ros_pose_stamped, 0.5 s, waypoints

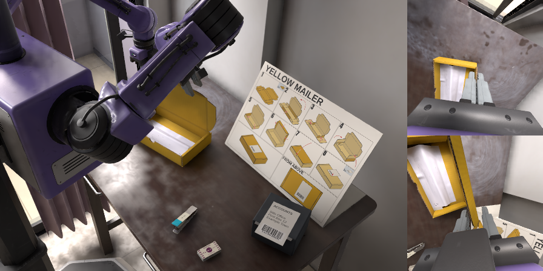R 522 -66 215, 37 1 -93, 93 2 37, 30. L 529 146 155, 0 1 -100, 100 2 0, 6. Base. Camera -250 -766 957, 56 48 -67, 65 -76 0
right_pose: {position: {x: 0.5221, y: -0.0659, z: 0.2155}, orientation: {x: 0.686, y: 0.703, z: 0.133, w: 0.132}}
right_gripper: {position: 0.0297}
left_pose: {position: {x: 0.5295, y: 0.1456, z: 0.1554}, orientation: {x: -0.699, y: -0.715, z: -0.002, w: 0.002}}
left_gripper: {position: 0.0060}
base: {forward: 0.0000, left: 0.0000, turn_left: 0.000}

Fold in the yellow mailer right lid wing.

right_pose: {position: {x: 0.5279, y: -0.1266, z: 0.2105}, orientation: {x: 0.698, y: 0.716, z: 0.015, w: 0.018}}
left_pose: {position: {x: 0.5295, y: 0.1448, z: 0.1550}, orientation: {x: -0.699, y: -0.715, z: -0.002, w: 0.001}}
left_gripper: {position: 0.0000}
base: {forward: -0.0001, left: 0.0000, turn_left: 0.000}
